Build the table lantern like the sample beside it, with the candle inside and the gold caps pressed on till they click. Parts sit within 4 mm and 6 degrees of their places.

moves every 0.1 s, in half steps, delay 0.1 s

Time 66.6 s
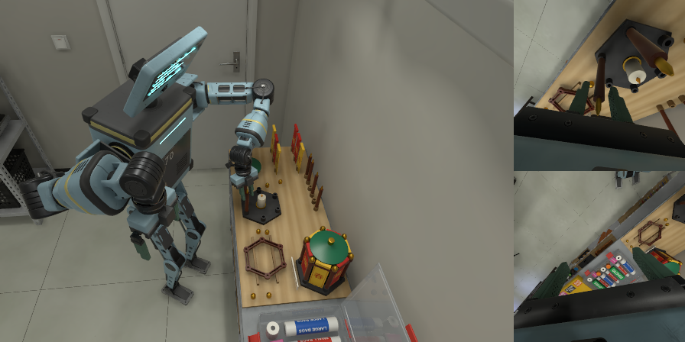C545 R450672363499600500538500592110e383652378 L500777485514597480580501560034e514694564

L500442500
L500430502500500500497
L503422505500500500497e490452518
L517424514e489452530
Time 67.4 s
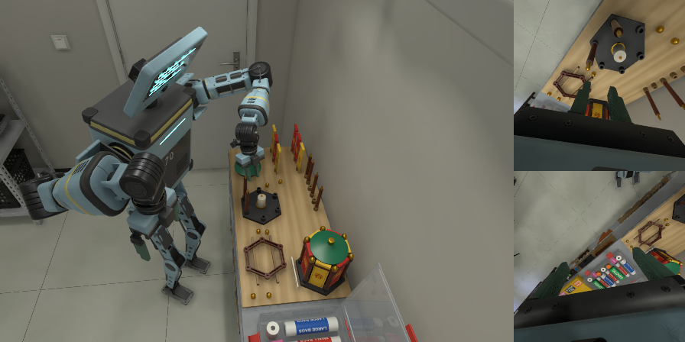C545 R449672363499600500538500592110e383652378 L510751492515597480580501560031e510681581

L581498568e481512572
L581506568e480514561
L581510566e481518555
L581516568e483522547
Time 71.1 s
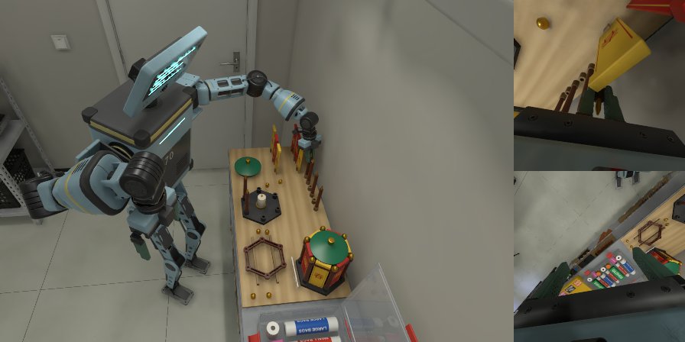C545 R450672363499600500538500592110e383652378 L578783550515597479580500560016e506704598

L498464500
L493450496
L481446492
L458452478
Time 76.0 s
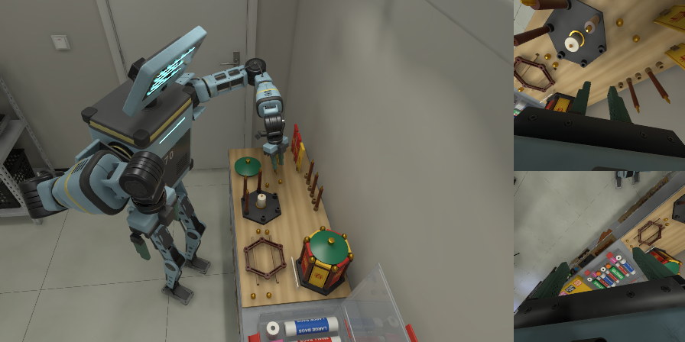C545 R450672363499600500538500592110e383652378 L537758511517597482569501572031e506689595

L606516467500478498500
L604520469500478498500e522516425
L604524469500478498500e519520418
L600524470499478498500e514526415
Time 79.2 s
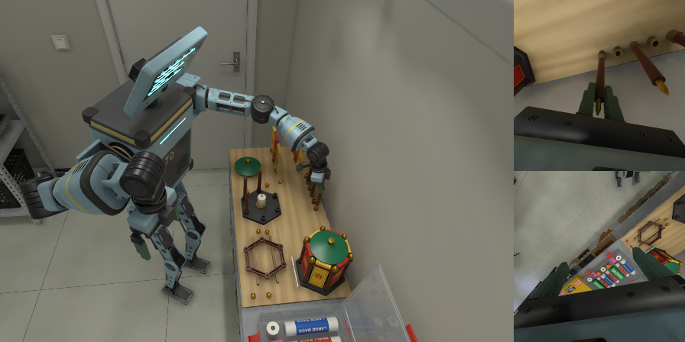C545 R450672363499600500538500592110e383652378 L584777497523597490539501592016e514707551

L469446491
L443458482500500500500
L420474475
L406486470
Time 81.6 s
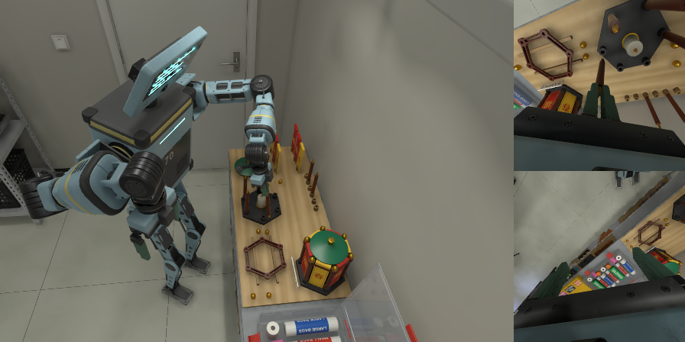C545 R449672363499600500538500592110e383652378 L519762477522597489539501592007e513686556

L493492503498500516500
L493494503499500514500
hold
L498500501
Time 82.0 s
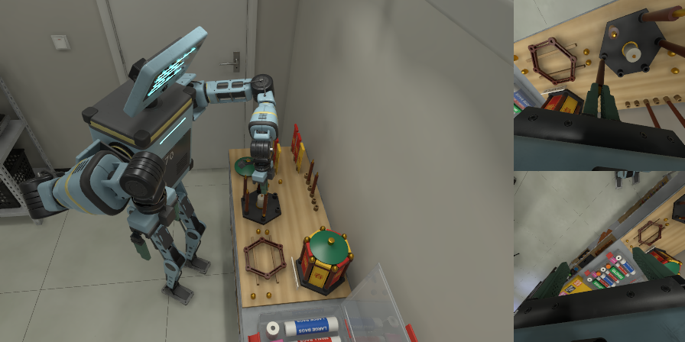C545 R450672363499600500538500592110e383652378 L518761477511599488539507592007e513687559

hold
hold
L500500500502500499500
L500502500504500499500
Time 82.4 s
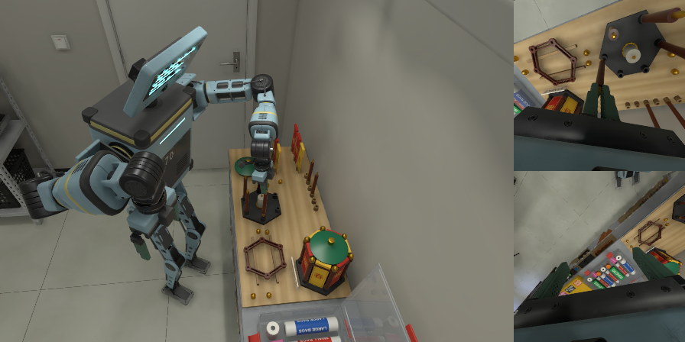C545 R450672363499600500538500592110e383652378 L518761477512599488539506592007e513687559

L500506500
L500510500
L500518500e499502494
L500524500500500498500
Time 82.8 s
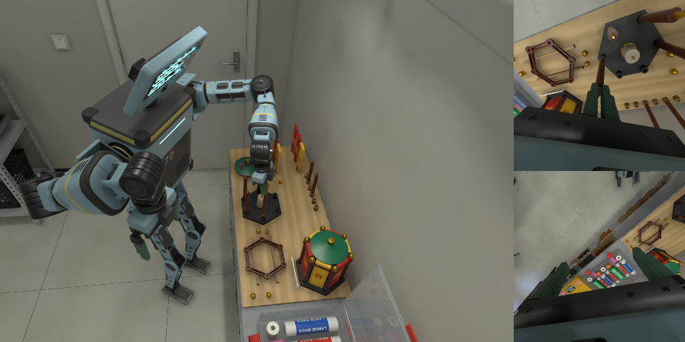C545 R449672363499600500538500592110e383652378 L518762477512599490539505592007e513688558

L500526500
L500528500
L502522500
L500514500
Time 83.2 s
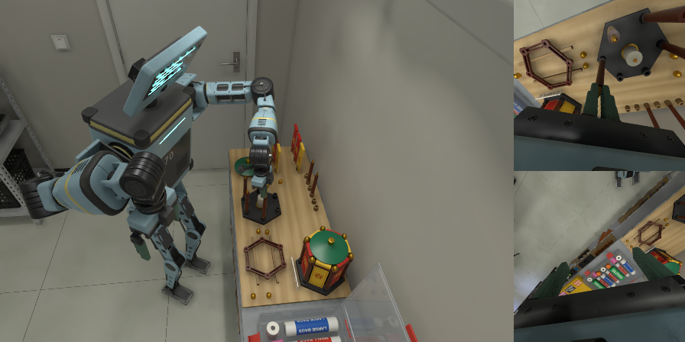C545 R450672363499600500538500592110e383652378 L518768477512599490539504592007e513690557

L500506500
hold
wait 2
L500500500500500500527
hold
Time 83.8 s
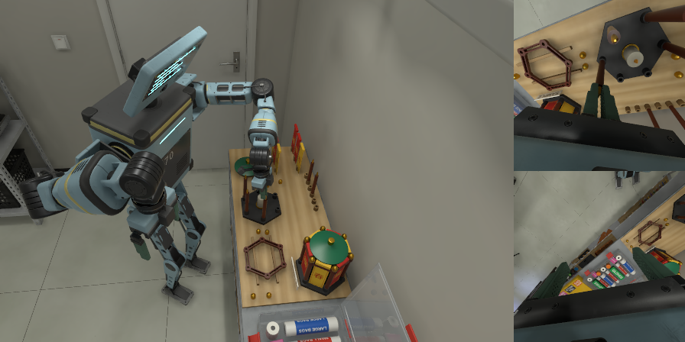C545 R449672363499600500538500592110e383652378 L518769477513599490539504592007e514691557

hold
hold
hold
hold
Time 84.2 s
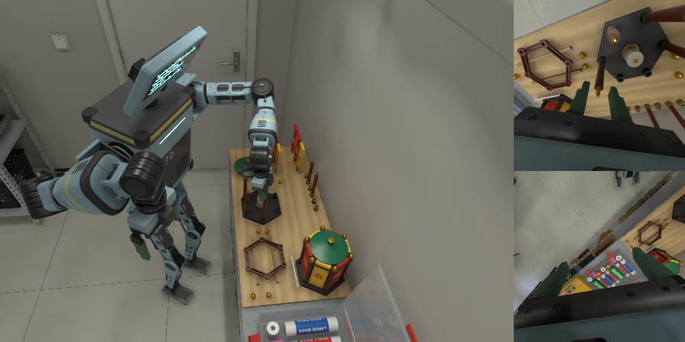C545 R450672363499600500538500592110e383652378 L518769477513599490539504592034e514691557

L500488500
L500468500
L505442505
L513420515501500502500
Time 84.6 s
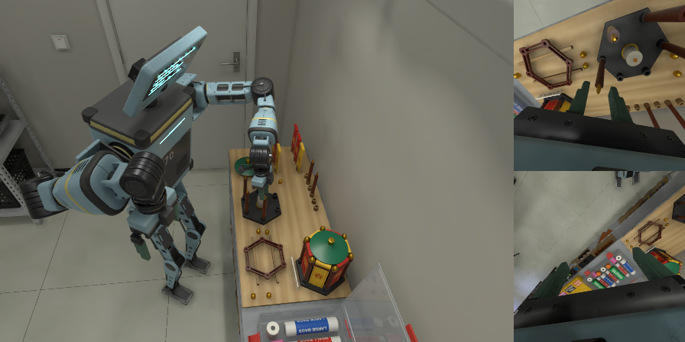C545 R450672363499600500538500592110e383652378 L518765477513599490539504592034e513688558

L532418532e493460537
L553434554503500503500e492470552
L566460569503500505500e495488558
L575482575503500505500e495502558
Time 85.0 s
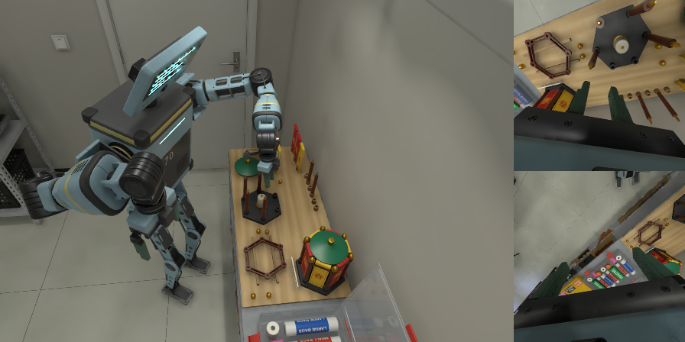C545 R449672363499600500538500592110e383652378 L525750484511599491539504592034e512682565

L578502580505500505500e498514553
L578510580505500505500e497518547
L576522579e497522538
L576526578503500503500e497520532
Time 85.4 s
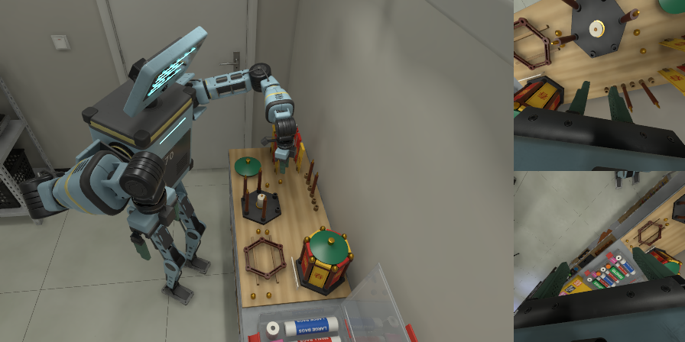C545 R450672363499600500538500592110e383652378 L543750503507600494539503592034e511685579

L574532577503500505500e499522522
L574538577505500505500
L575536575503500503500
L573538575503500503500
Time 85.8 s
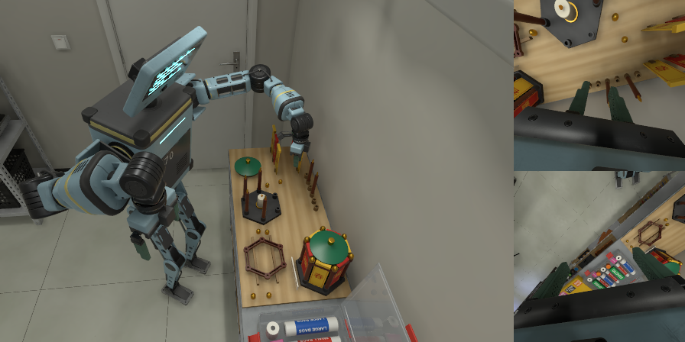C545 R450672363499600500538500592110e383652378 L557756518504600496539502592034e511689582

L571540574503500503500
L570542570503500503500
L559538557503500503500
L542528541503500503500e506516475
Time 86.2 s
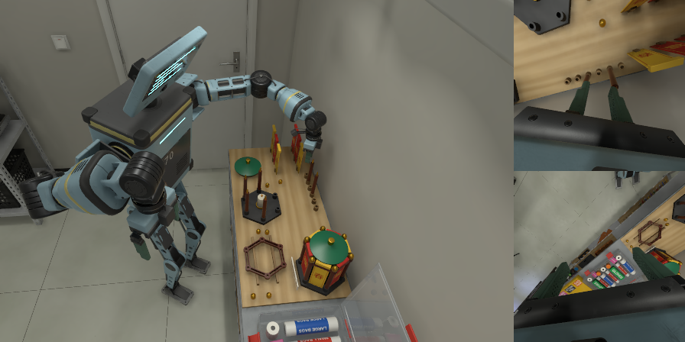C545 R449672363499600500538500592110e383652378 L573764534501600498539501592034e512696581

L525516524
hold
hold
hold
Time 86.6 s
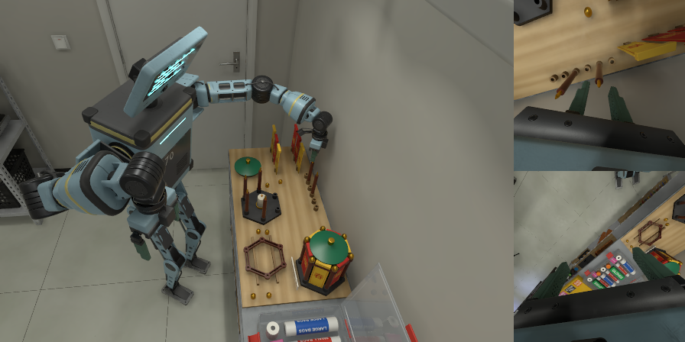C545 R450672363499600500538500592110e383652378 L579768540499600499539501592034e513699578

hold
L500510500
L500520500
L500536500
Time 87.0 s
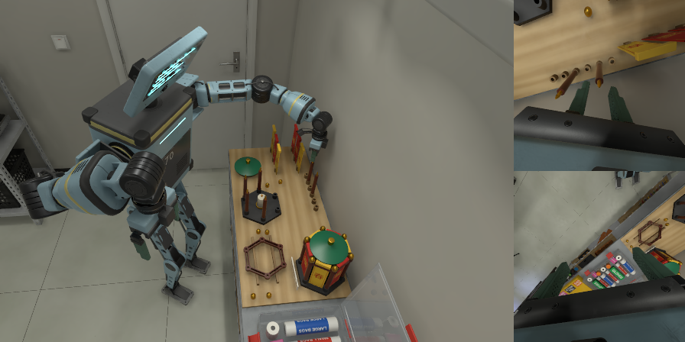C545 R449672363499600500538500592110e383652378 L579769540500600500539500592034e513699578

L500548500
L500552500
L500546500
L500534498
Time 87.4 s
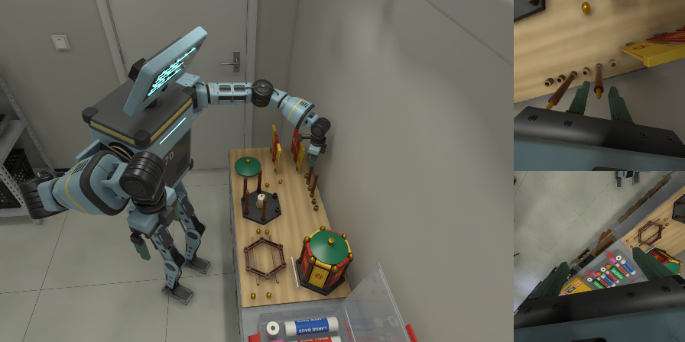C545 R450672363499600500538500592110e383652378 L579778540499600500539500592034e513705576

L500518500
L500508500
hold
L500502500
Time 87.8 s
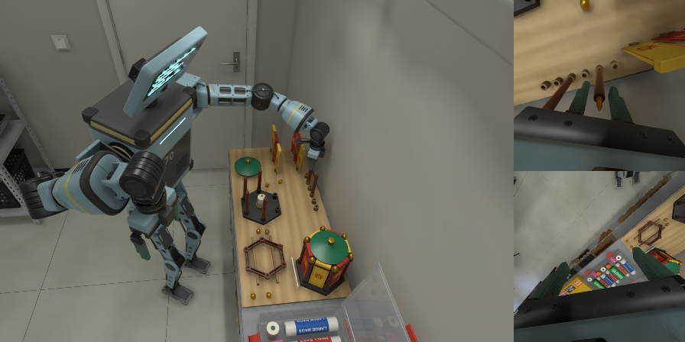C545 R449672363499600500538500592110e383652378 L579783540500600500539501592034e513707575

L500500500500500498466
hold
hold
hold
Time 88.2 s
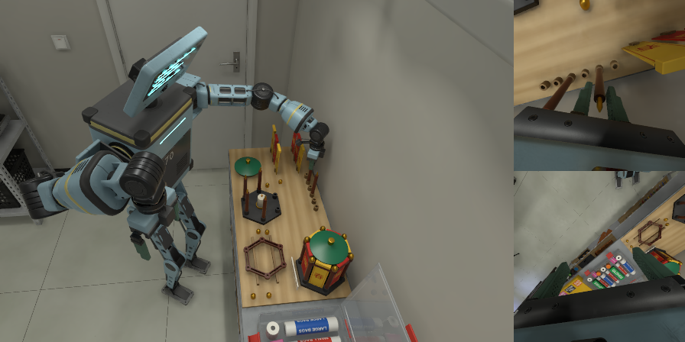C545 R450672363499600500538500592110e383652378 L579783539501600500539500592018e513707576

L500498500
L500482500
L500464500
L498450500e500470508
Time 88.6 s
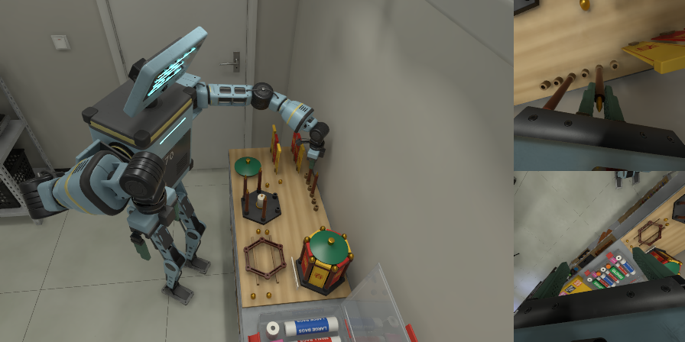C545 R450672363499600500538500592110e383652378 L579781540501600500539500592016e513705577

L493446496e500466510
L477452484e496466518
L457466473
L436476458
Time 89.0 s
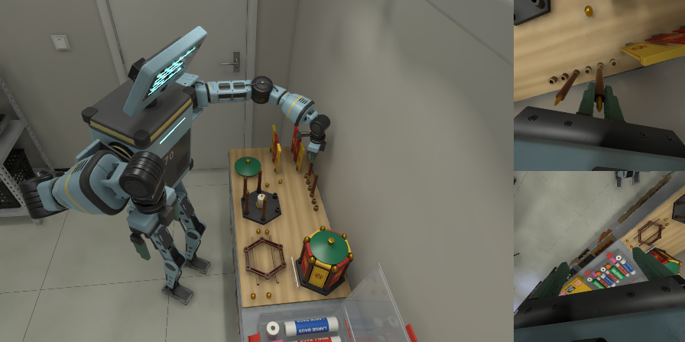C545 R449672363499600500538500592110e383652378 L577771538501600500539500592016e512700579

L422488449500500502500
L414496445
L414500445e498484510
L415506443
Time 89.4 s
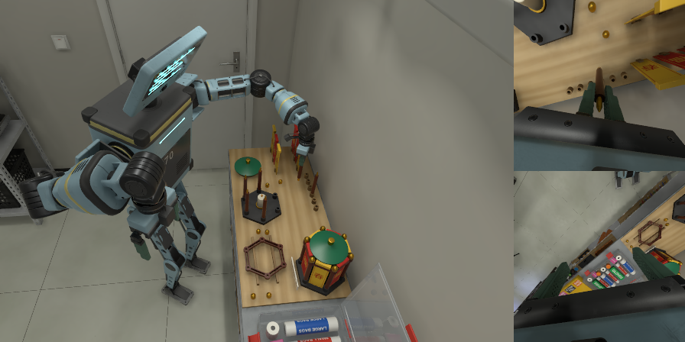C545 R450672363499600500538500592110e383652378 L561768528500600500539500592016e511696585

L417508443
L420508448
L427508452
L443508462e504494482
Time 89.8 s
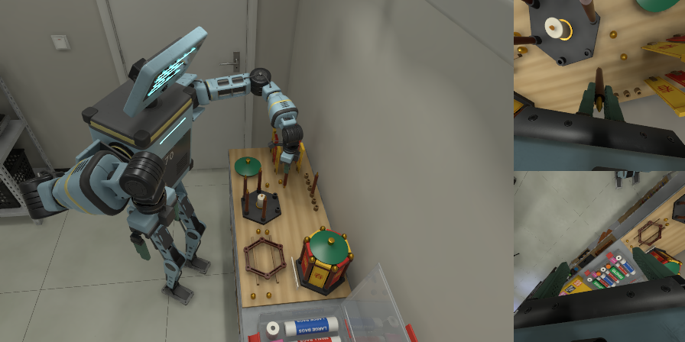C545 R449672363499600500538500592110e383652378 L541770515500600500539500592016e511694583

L463506475
L480504487
hold
hold
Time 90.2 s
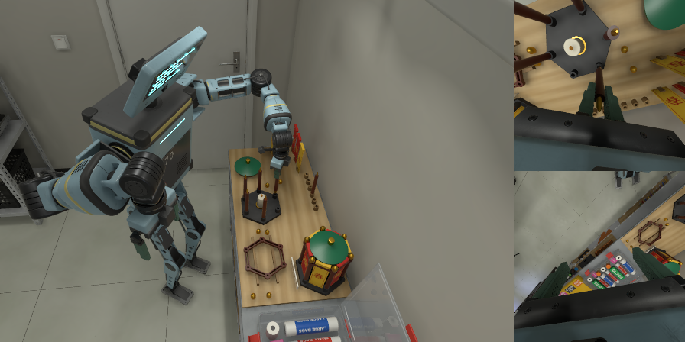C545 R449672363499600500538500592110e383652378 L534771510500600500539500592016e512693582

hold
L502504500
L502510500
L502518500
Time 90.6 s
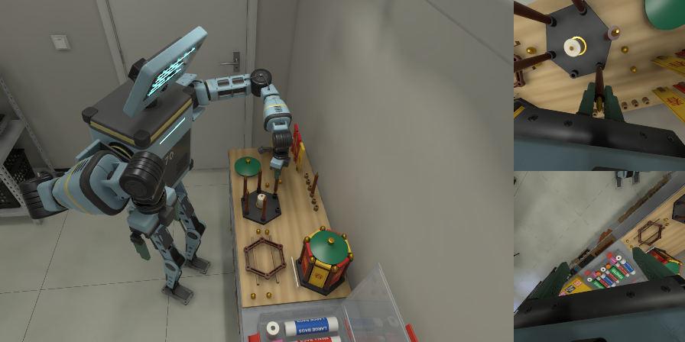C545 R449672363499600500538500592110e383652378 L534771510500600500539500592016e512694582

L500524500
L500528500
L500528500
L500522500
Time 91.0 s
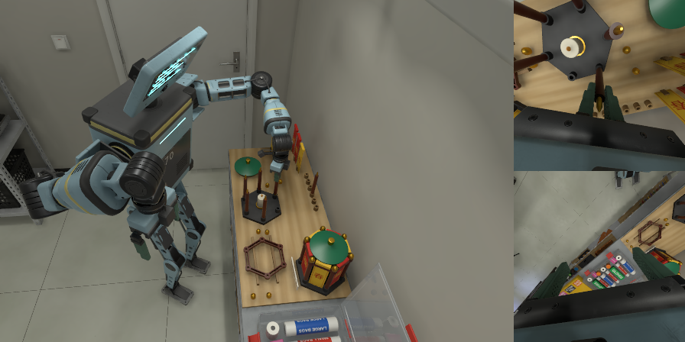C545 R450672363499600500538500592110e383652378 L534777510500600500539500592016e512696581

L500514500
L500506500
hold
hold
hold
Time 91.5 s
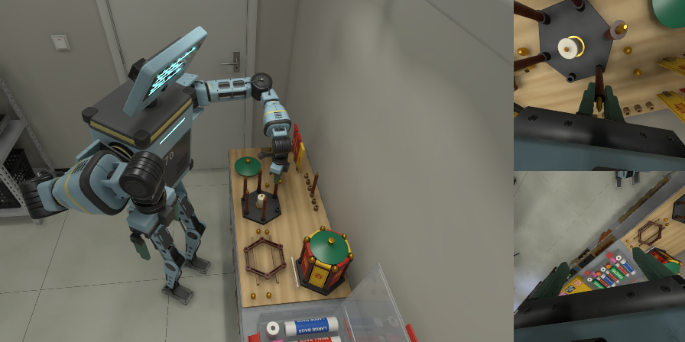C545 R449672363499600500538500592110e383652378 L534779510500600500539500592016e512698580

L500502500500500500518
hold
hold
hold
L500488500
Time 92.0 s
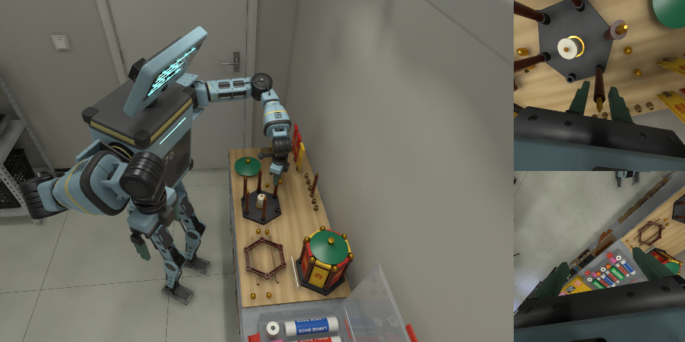C545 R450672363499600500538500592110e383652378 L534780511500600500539500592034e512698580

L500470500
L500450500
L500434500e494464507
L500436500
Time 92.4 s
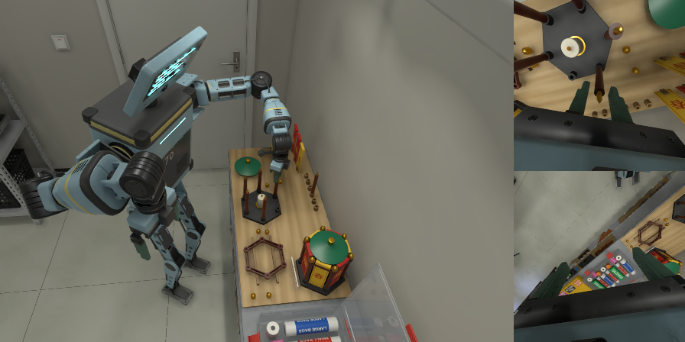C545 R450672363499600500538500592110e383652378 L534774511500600500539500592034e512695581

L500452500
L500474500
hold
L500498500
